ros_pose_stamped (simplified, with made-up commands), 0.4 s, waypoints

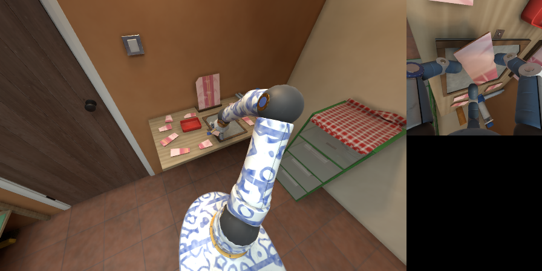R 572 -175 873, 47 -17 -87, 85 -18 50, 52, tips 0 -30 133, 38 22 147, -26 13 132. Base. Camera 15 125 1498, 64 -22 -74, -32 -95 0
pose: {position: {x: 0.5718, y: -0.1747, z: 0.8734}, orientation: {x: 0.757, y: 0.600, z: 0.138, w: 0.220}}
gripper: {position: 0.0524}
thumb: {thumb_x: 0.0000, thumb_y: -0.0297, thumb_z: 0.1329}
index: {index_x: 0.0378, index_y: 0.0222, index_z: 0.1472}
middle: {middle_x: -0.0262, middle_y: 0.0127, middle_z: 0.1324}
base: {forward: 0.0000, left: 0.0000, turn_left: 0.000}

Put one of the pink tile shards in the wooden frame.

pose: {position: {x: 0.5583, y: -0.2103, z: 0.8475}, orientation: {x: 0.923, y: 0.359, z: 0.107, w: 0.083}}
gripper: {position: 0.0378}
thumb: {thumb_x: 0.0000, thumb_y: -0.0284, thumb_z: 0.1323}
index: {index_x: 0.0280, index_y: 0.0168, index_z: 0.1455}
middle: {middle_x: -0.0252, middle_y: 0.0142, middle_z: 0.1324}
